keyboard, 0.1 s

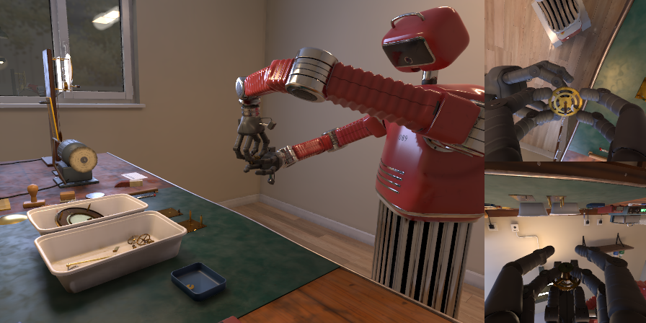R 41 234 1088, -60 0 -80, 80 0 -60, 31, tips 18 -23 147, 18 23 146, -18 14 144, -18 -12 143. L 40 209 1085, 7 99 10, -59 12 -80, 36, tips 19 26 131, 18 -25 130, -18 -24 130, -18 24 130. Camera 375, 0 20 98, 100 -2 0

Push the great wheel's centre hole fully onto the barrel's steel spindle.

R> x1 L> r3 z3 thumb 0 1 0 middle 0 -1 0 ring 0 1 0
